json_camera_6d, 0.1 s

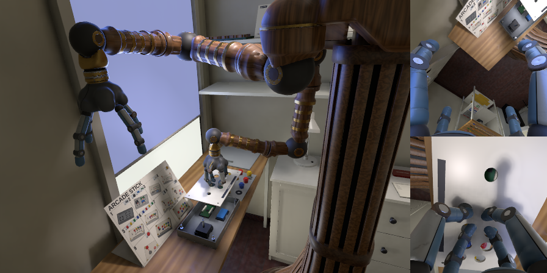R 64 256 1302, 7 91 40, -48 -32 82, 35, tips 0 -27 177, 19 1 177, 1 27 177, -17 -1 177. L -270 19 700, 7 92 39, 47 -38 80, 195, tips 0 110 179, 110 0 179, 0 -110 179, -110 0 179. Base. Camera 1722, -7 -92 -39
{"right": {"position": [0.064, 0.256, 1.302], "rotation": [-0.874, 0.252, -0.415, -0.480, -0.319, 0.817], "gripper": 0.035, "thumb": [0.000, -0.027, 0.177], "index": [0.019, 0.001, 0.177], "middle": [0.001, 0.027, 0.177], "ring": [-0.017, -0.001, 0.177]}, "left": {"position": [-0.270, 0.019, 0.700], "rotation": [-0.881, -0.124, 0.456, 0.467, -0.377, 0.800], "gripper": 0.195, "thumb": [0.000, 0.110, 0.179], "index": [0.110, 0.000, 0.179], "middle": [0.000, -0.110, 0.179], "ring": [-0.110, 0.000, 0.179]}, "base": [0.000, 0.000, 0.000]}

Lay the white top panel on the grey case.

{"right": {"position": [0.052, 0.273, 1.252], "rotation": [-0.871, 0.251, -0.423, -0.486, -0.309, 0.818], "gripper": 0.020, "thumb": [0.001, -0.010, 0.168], "index": [-0.004, -0.004, 0.163], "middle": [-0.001, 0.001, 0.161], "ring": [0.006, 0.003, 0.163]}, "left": {"position": [-0.270, 0.020, 0.699], "rotation": [-0.882, -0.125, 0.455, 0.467, -0.377, 0.800], "gripper": 0.195, "thumb": [0.000, 0.110, 0.179], "index": [0.110, 0.000, 0.179], "middle": [0.000, -0.110, 0.179], "ring": [-0.110, 0.000, 0.179]}, "base": [0.000, 0.000, 0.000]}
